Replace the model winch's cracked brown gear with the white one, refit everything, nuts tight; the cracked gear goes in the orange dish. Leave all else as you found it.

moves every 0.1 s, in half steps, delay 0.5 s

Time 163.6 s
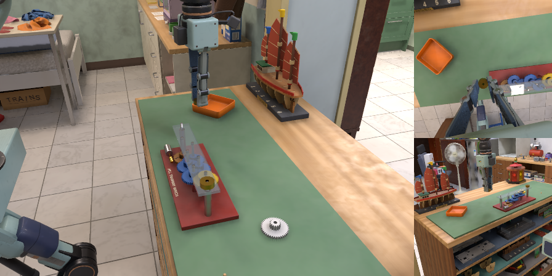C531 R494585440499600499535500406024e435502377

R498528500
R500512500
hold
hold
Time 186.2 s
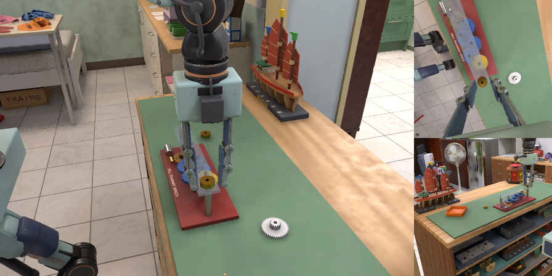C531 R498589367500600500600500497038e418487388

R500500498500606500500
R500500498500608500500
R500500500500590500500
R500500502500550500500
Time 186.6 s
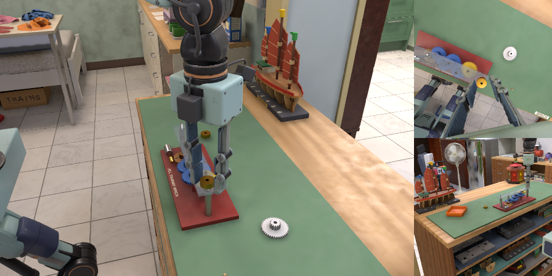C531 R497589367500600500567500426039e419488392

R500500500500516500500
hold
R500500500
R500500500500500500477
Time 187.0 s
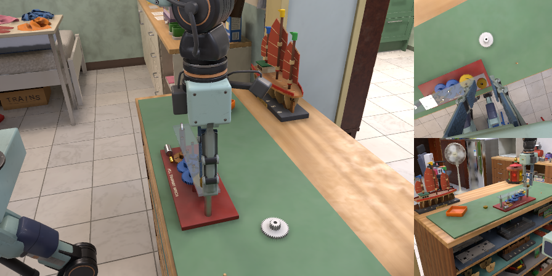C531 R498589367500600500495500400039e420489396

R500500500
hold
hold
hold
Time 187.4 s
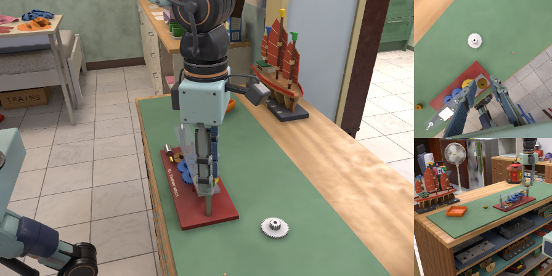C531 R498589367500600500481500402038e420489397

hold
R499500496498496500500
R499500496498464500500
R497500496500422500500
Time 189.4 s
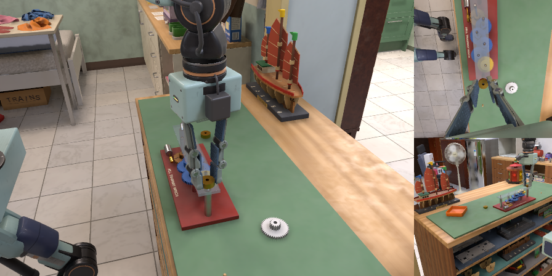C531 R497589368499600500578500563024e417487383

R509498496502392498500
R510498498502390498500
R508498499502392498500
R508498501502394498500
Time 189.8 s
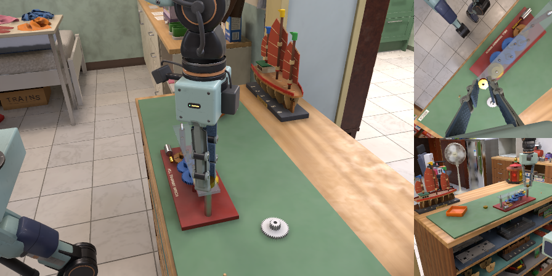C531 R496589367499600500510500599024e416487379

R508498501502392498500
R507498503502392500500
R507498503502392500500e497506470
R505498503502394500500
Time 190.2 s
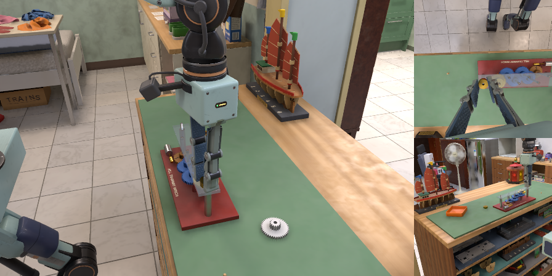C531 R497588367499600499437500577024e416487376

R505496503504394499500
R503496504502392500500
R503496504502392500500
R501496504502392500500
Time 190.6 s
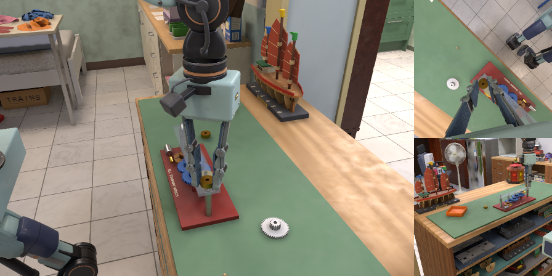C531 R497588367499600499400500509024e415488371

R501496504502392500500
R500496502502396500500
R498494502502414502500
R498496502502436502500e498514468
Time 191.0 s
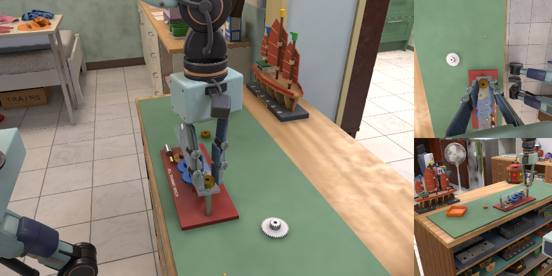C531 R498588367500600499423500436024e414489366

R498496502500448502500e500534433
R498502502500452502500e503564394
R500500500502462500500e505572395
R500498498504482499500
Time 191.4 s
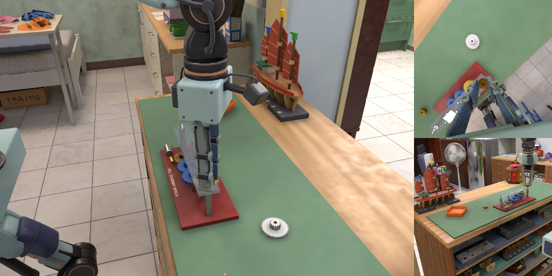C531 R498588367500600500487500401024e414491361

hold
hold
R500484502e500502498
R503468508
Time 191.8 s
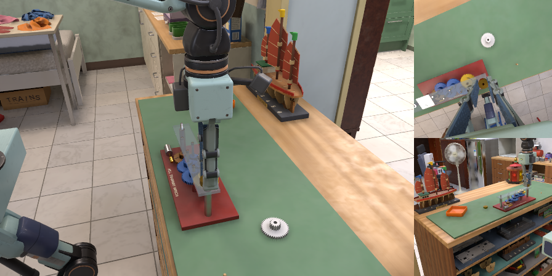C531 R498588368500600499522499403024e415502343

R511462528500502500500
R524466555500504500500
R534480577498504500500
R539492588500504500500
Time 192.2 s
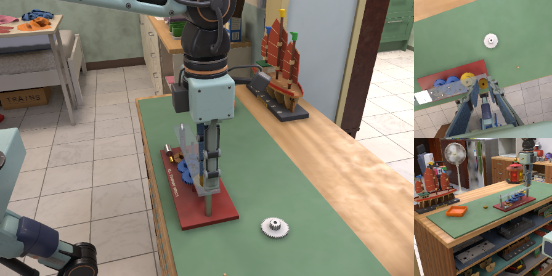C531 R498586368500600500524500403024e414503341

R541498592500506500500
R541500592500506500500
R539500592500506498500e554524551
R540500594500506498500
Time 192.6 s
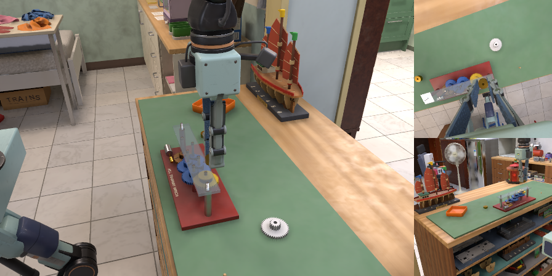C531 R502580378500600500522500402024e420503347

R541506592502506498500
R541516590502506500500
R535538579
R528564566500504498500
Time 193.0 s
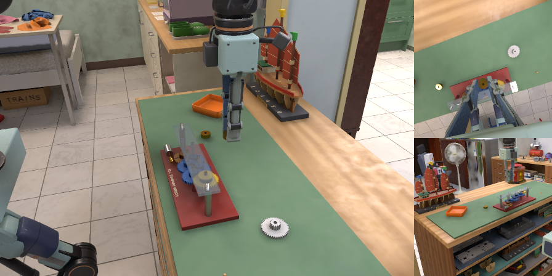C531 R511579398500600500518500402024e432507359

R520584545
R513590526
R506582511
R501564506
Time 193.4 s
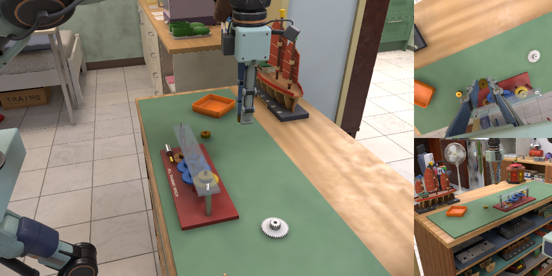C531 R519583417499600500514500401024e444514373

R498542502
R500524500e505512493
R500510498500502500500e503508493
hold
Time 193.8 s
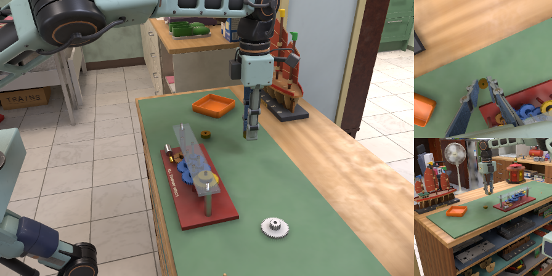C531 R522602424500600500513500401024e449522377

hold
R500502498500500500518
hold
hold
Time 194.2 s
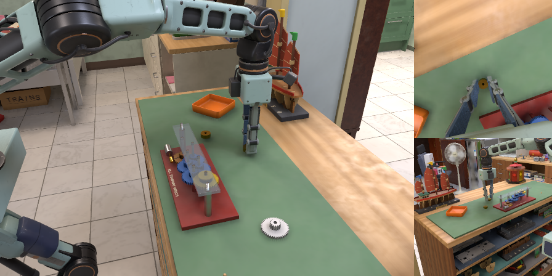C531 R522608424500600500512500401024e450525376

hold
R500496502
R500478502
R500456500
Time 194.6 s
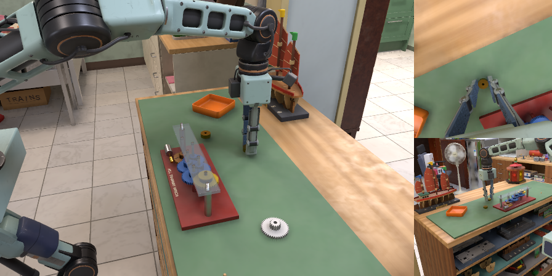C531 R522608424500600500512500401038e450525375

R495426495500506500500
R485408486500518500503
R466408470500542500500
R447428453500564500505
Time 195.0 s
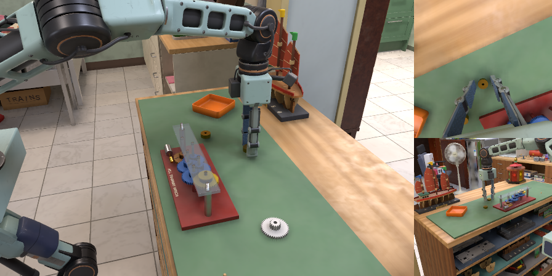C531 R522606424500600500512500401043e450524376

R432456439500584502500e430430452
R422482431500598502504e422432453
R417498426500604502500
R418500430500598502500
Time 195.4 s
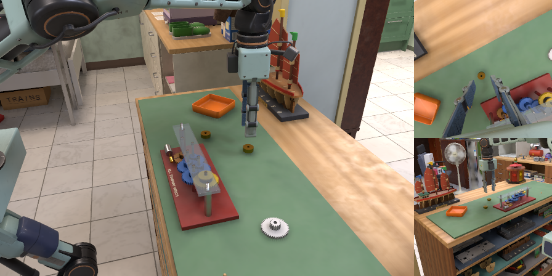C531 R519589421501600500496500400045e444514374

R428502438500588502500
R442504452500572502503
R464506468498546502500
R480506481498524502500
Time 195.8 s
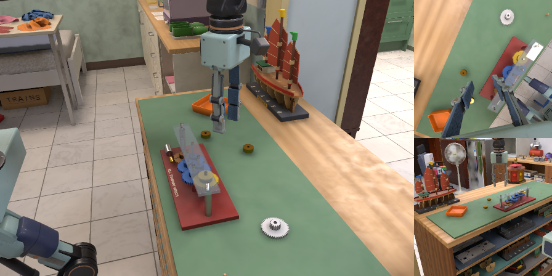C531 R503583407501600500434501425053e426498365

R493504493500510502500
hold
hold
R500516500500500500500
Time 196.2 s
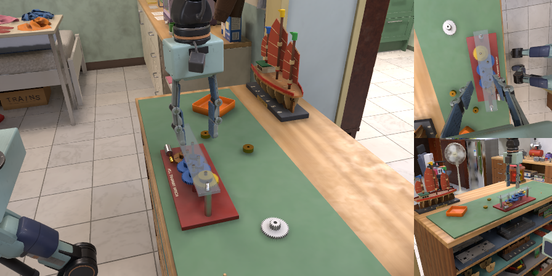C531 R490584396501600500405501469056e412488365

R498532500500502500500
R498534500
R498526500
R500514500
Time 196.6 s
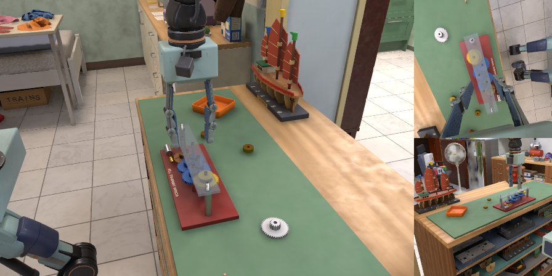C531 R489584395500600500403500474056e411488366

R500504500
hold
R500498500500500500474
R500500500
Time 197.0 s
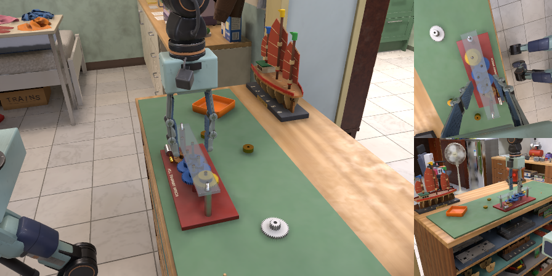C531 R489590395500600500403500475056e413489365

hold
hold
hold
hold
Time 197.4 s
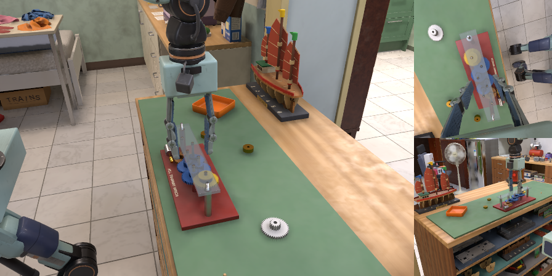C531 R489591395500600500403500475055e413489365

hold
hold
R500482498
R498460502
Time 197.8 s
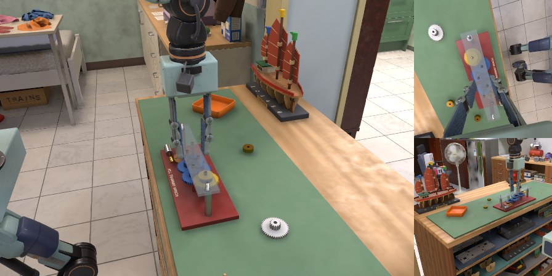C531 R489591395500600500403500475039e413489365

R495446519
R491446540e487488519
R486462570e496490525
R480478593e504492534
R477492606e511496539
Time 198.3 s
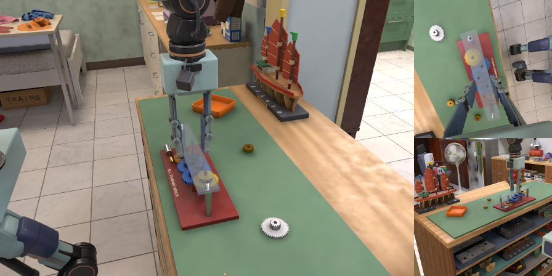C531 R489587395500600500403500475039e412488366

R477498608e517500538
R477500606e521504537
R477500610e525506538
R477500608e528510540
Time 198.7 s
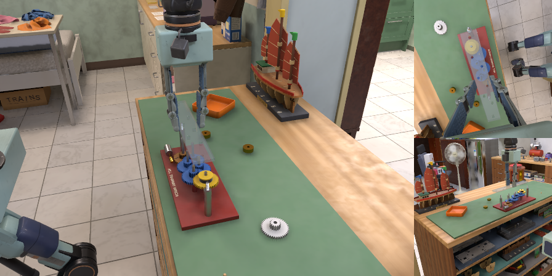C531 R486579409500600500403500475039e410485371

R477500608e528512544
R477500608e529514546
R480506599e529516548
R482530581e532520541
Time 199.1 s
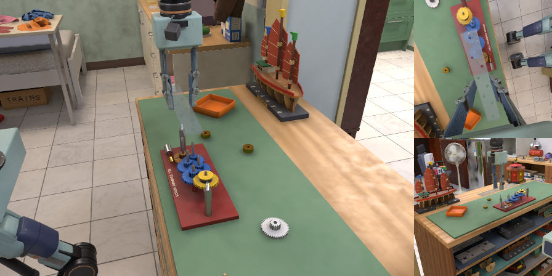C531 R481578433500600500403500475039e415486380

R487558563e535526534
R491586540e537530524
R496594521e535528516
R499560506e520516509
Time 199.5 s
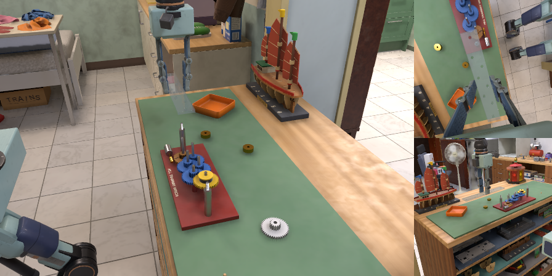C531 R476579455500600500403500475039e421489390

Re504504501
R498498498500500498500
hold
R500500500
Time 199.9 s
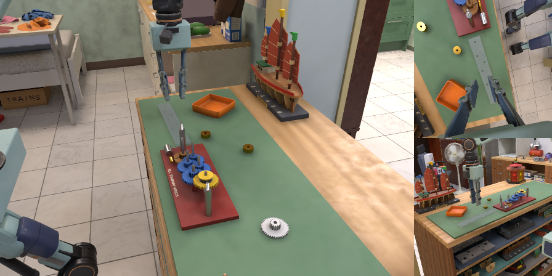C531 R474595465499600500403499475030e429495396

hold
R500484500
R500466498
R505448481
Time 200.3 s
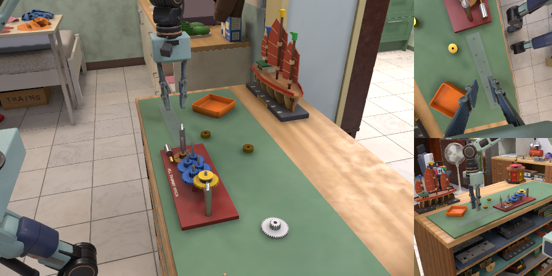C531 R473598465500600500403500475030e429496396

R512442455500500500503
R519456427
R523478406500500500504
R524494398
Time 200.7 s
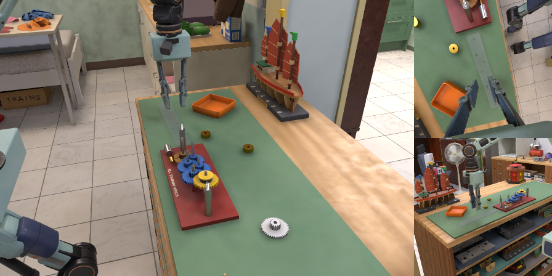C531 R473594465500600500403500475030e428495396

R526498396e478492449
R526500396
R526502396498500502503
R526500398
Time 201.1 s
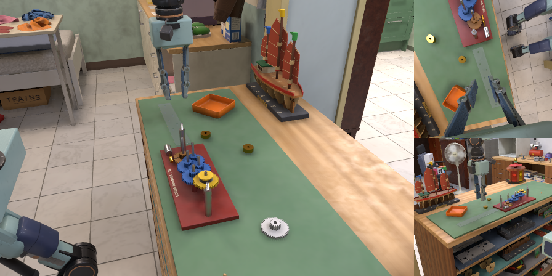C531 R477585451501600500403501475035e421489388

R528500395
R525500394
R526500396500500498504
R526500398e492506459
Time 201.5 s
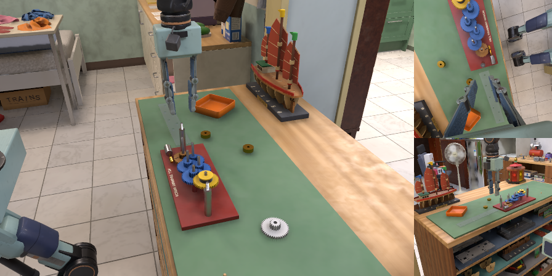C531 R483585428500600500403500475038e416488378

R526500396
R525500402
R523500412
R516500434
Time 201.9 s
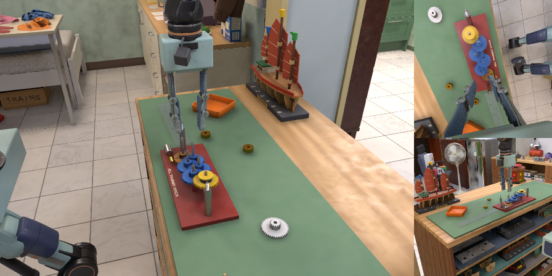C531 R489585406500600500403500475042e413488370

R510502457
R504500479498500500500
hold
hold
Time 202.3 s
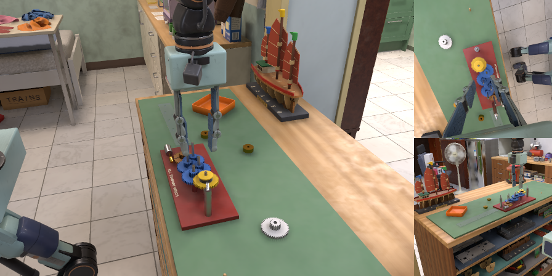C531 R494585385500600500403501475042e413490361

R500500502
hold
R502504500
R502516502
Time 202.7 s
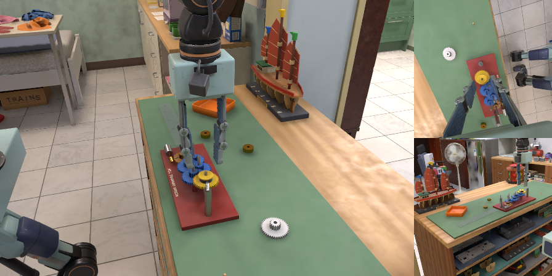C531 R495585379500600500403500475042e413491359

R502528502
R502536502500498500500
R500536502
R500526502
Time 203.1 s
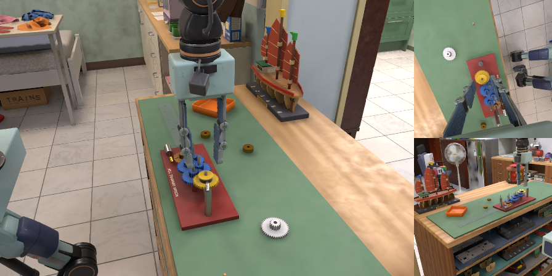C531 R496585379500600500403500475042e413491359

R500514500
hold
R500502500
R500500500500500500477
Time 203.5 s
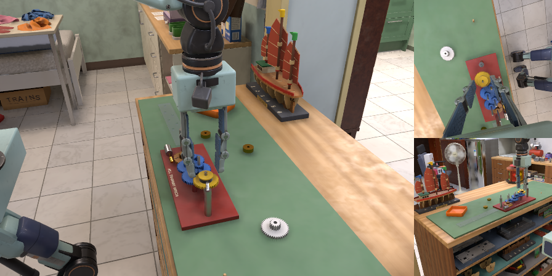C531 R496592379500600500403500474042e416493359

hold
hold
hold
hold
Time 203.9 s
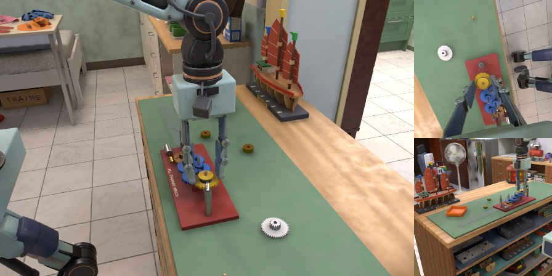C531 R496594379500600500403500474042e416494358

hold
hold
hold
R500482500
